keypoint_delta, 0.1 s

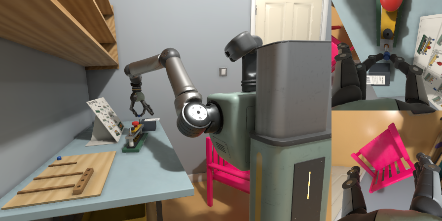R 627 204 1188, 0 100 0, -96 0 -27, 126, tips 0 -75 145, 23 74 147, 0 74 147, -23 74 147. L -185 181 1066, 0 100 0, -100 0 6, 14, tips 0 16 145, 23 -90 139, 0 -15 146, -23 -86 141. Base. Camera 338, -1 15 99, 100 6 0

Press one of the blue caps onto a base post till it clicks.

R500500500500500500500500500 L503502509513499501487499503t500496499i500497497m500508497r500500500 B500500500
